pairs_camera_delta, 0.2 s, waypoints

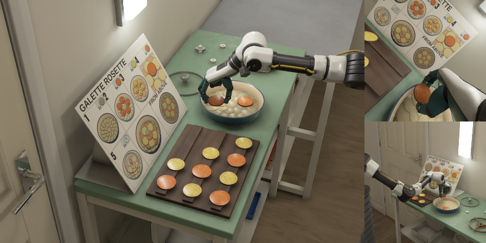R 110 -73 1615, 1 78 63, -99 -10 13, 47, tips 15 16 125, 24 78 125, 6 77 125, -10 42 56, -22 42 51. Base. Camera 1033, 0 -78 -63

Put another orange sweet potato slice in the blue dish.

position x=+26 y=-28 z=+34 rotation rx=-0.3 ry=-2.6 rz=-1.5 grip=-15 thumb thumb_x=+0 thumb_y=+12 thumb_z=-1 index index_x=-1 index_y=-6 index_z=-1 middle middle_x=+0 middle_y=-5 middle_z=-2 ring ring_x=+0 ring_y=+0 ring_z=+0 little little_x=+0 little_y=+0 little_z=+0 | base forward=+0 left=+0 turn_left=+0.0
